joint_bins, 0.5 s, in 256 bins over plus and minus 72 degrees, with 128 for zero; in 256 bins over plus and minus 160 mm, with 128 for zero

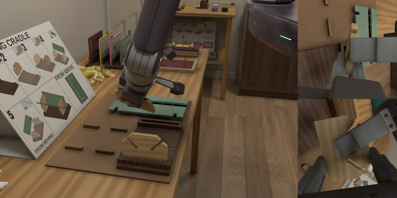R joints 5 34 67 62 99 48 -67, 494 -62 136, 37 71 -60, 31 52 80, 77. L joints -10 71 -7 98 -99 -44 83, 476 -39 130, -1 -70 -72, -53 -60 59, 13. Torso joints 808. Base. Camera 567 754 487, -14 -90 -41, -99 15 0

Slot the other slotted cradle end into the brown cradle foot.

128 128 128 128 127 128 128 249 128 128 128 128 128 128 128 1 128 128 128 128
